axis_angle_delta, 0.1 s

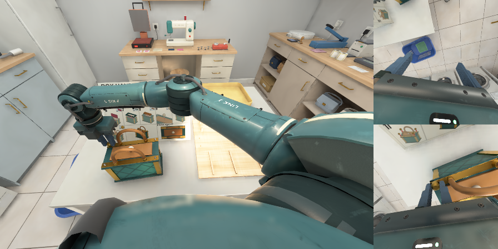R 520 73 150, 1 -1 -100, -48 -88 0, 20. L 475 377 426, 0 0 -100, -61 79 0, 110. Base. Head -29 46. Camera 99 -40 574, 61 -34 -72, -49 -87 0

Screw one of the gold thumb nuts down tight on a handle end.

right position: 0.0 0.1 -0.1; rotation: 0.01 -0.01 -1.00 30.5; gripper: 0.0
left position: 0.0 0.0 0.0
head: 0.1 0.0
